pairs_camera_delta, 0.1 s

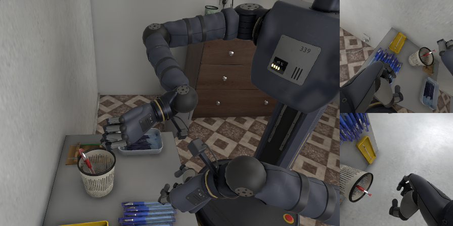R -166 52 613, -94 9 34, -24 55 -80, 15, tips 17 26 107, 17 68 108, 6 44 74, -10 40 66, -21 39 59. L 4 170 610, -30 -8 95, 64 -75 14, 12, tips 17 -28 106, 17 -66 108, 6 -44 74, -10 -41 66, -21 -39 59. Camera 1263, 10 -81 -58

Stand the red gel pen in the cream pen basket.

done
